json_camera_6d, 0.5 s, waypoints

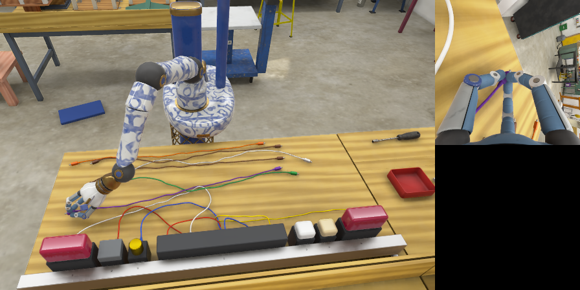R -514 231 1034, -79 57 21, -53 -82 22, 6, tips 0 -13 146, 5 3 143, -12 8 145. Base. Camera 962, 2 -70 -72
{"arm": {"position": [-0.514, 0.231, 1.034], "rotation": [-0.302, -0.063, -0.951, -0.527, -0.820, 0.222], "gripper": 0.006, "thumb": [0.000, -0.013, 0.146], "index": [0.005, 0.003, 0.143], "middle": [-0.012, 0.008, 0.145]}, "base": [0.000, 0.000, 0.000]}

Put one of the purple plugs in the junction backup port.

{"arm": {"position": [-0.416, 0.213, 1.018], "rotation": [-0.138, -0.037, -0.990, -0.682, -0.722, 0.122], "gripper": 0.000, "thumb": [0.000, -0.001, 0.140], "index": [-0.003, -0.002, 0.138], "middle": [0.001, -0.005, 0.138]}, "base": [0.000, 0.000, 0.000]}
